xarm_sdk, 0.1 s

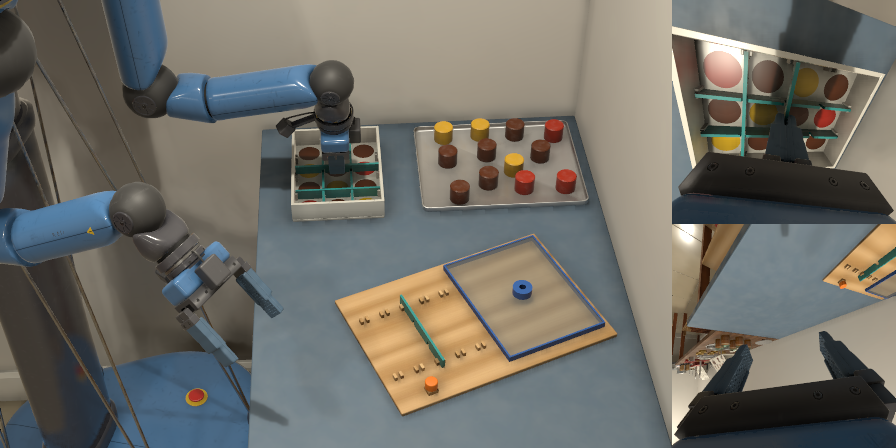R 404 -290 225, 72 -26 -64, 35 94 0, 94. L 382 294 41, -5 20 -98, -24 95 21, 3. Base. Camera 798 -1248 1358, -20 71 -68, 97 23 -4
right.set_servo_cartesian([404.5, -289.6, 225.3, 180.0, 49.9, 159.7])
right.set_gripper_position(850)
left.set_servo_cartesian([381.7, 293.8, 40.6, 168.0, 0.2, -165.7])
left.set_gripper_position(28)
base.move(0.0, 0.0, 0.0)

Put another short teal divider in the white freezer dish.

left.set_servo_cartesian([381.2, 292.5, 39.1, 168.0, 0.2, -165.7])
left.set_gripper_position(1)
base.move(0.0, -0.1, 0.0)
